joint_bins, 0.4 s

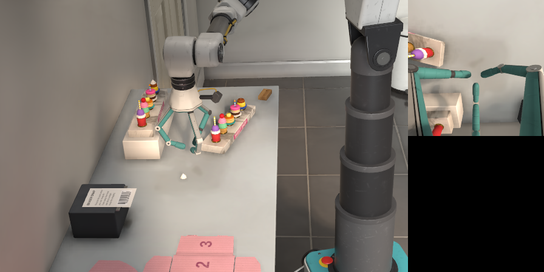R joints 40 32 -73 108 47 -91 27, 455 -82 50, -1 0 -100, 73 68 -1, 24, tips 0 -19 167, 16 9 167, -16 9 167. Torso joints 490. Base. Camera 589 1445 964, -10 -87 -49, -99 15 -8

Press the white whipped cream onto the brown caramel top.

127 117 124 106 124 140 118 36 128 128 128 128 128 128 128 128 128 128 128 128 128
